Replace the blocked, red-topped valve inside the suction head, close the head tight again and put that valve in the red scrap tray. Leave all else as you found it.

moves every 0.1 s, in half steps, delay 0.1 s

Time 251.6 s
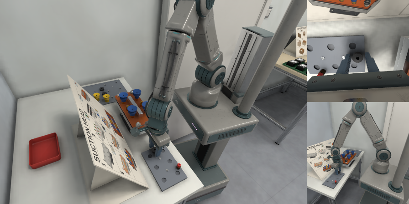C539 R514655357500600500449500586038e536523400

R500500500
hold
hold
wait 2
R500480500500484500500
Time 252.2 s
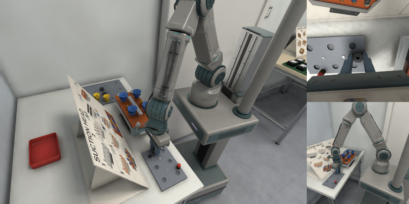C539 R514655357500600500449500586026e536523400

R498462501500464500500
R496454505498434501500
R492456507500410500500
R490458510500396500500
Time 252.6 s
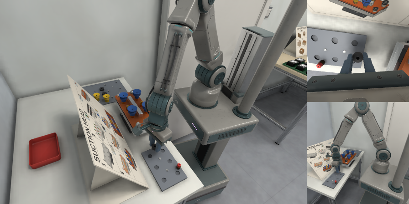C539 R513649358499600500429500570026e537521406

R488458512500392500500
R486460515500392500500
R482462517500394500500
R479466519500392500500
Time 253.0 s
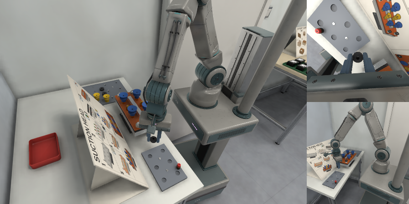C539 R511640360499600500400499500026e537518415

R477468520500392500500
R476470523500392500500
R475472524500392500500
R473474525500392500500e481508551
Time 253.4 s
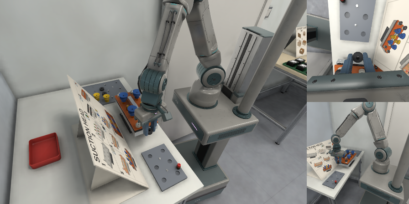C539 R506633364499600500429499430026e535518425

R471476526501392502500e476512554
R470482529501394502500
R471488530500394500500
R470498529500392500500
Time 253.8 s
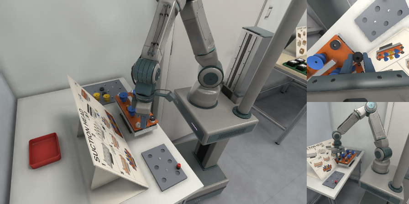C539 R500628370499600500499500400026e531520436

R473504525500400500500
R484506516500436500500
R494502506500476500500
hold
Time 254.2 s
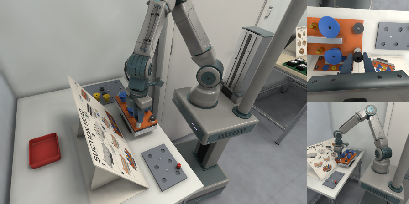C539 R495628375499600500561501420026e523525446

hold
R500510500
R500518500
R502520499
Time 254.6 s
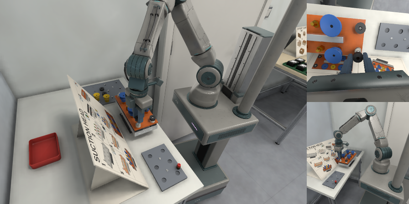C539 R495629375499600500562501421026e523526446

R500516500
R501514502
R500514500
R500510500
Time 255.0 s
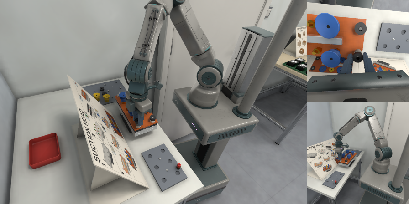C539 R495633375499600500562501421026e521527445

hold
R500502500
hold
R500502500500508500500
R500502500500548500500
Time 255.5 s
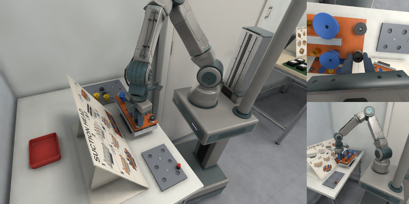C539 R495634375499600500562501421026e520527444

R500502500500592500500
R500502500500616500500
R500502500500622500500
R501502502500622500500
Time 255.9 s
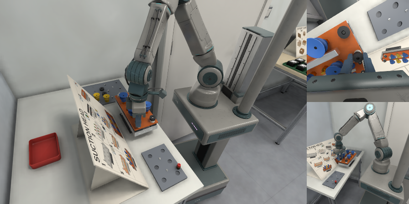C539 R495634375499600500500500400026e526523439

R501502502500622500500
R501502502500622500500
R501502502500622500500
R500502500500622500500
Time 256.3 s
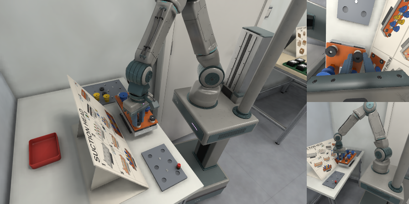C539 R495634375499600500423500437026e533519431

R500502500500622500500
R499502503500620500500
R499502503500620500500e515494482
R499502503500622500500
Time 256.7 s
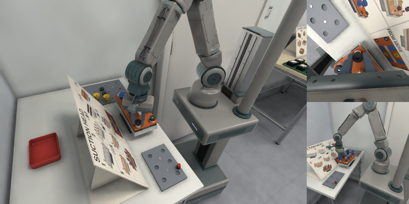C539 R495634375499600500400499509026e538516425

R501502502500622500500
R501502502500622500500
R501502502500620500500
R501502502500620500500
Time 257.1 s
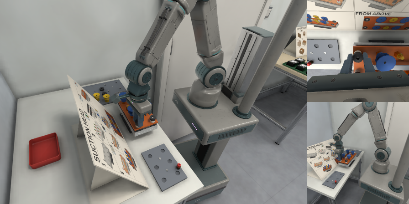C539 R495634375500600500453500588026e541515421

R501502502500622500500
R499502503500622500500
R499502503500622500500
R499502503501622502500
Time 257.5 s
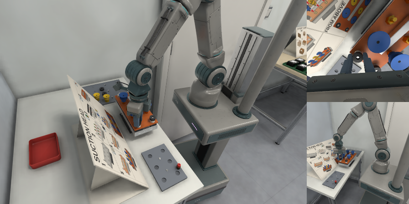C539 R495634375500600500539500592026e544515417

R498502501501620502500e507500489
R499502503500620500500
R499502503500606500500
R499502503500524500500
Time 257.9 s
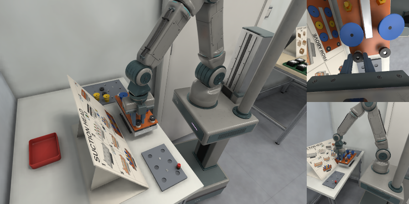C539 R495634375499600500596501530026e546515414

R499502503500434500510
R499502503500386500500
R500502500500376500500
R501500497500378500500
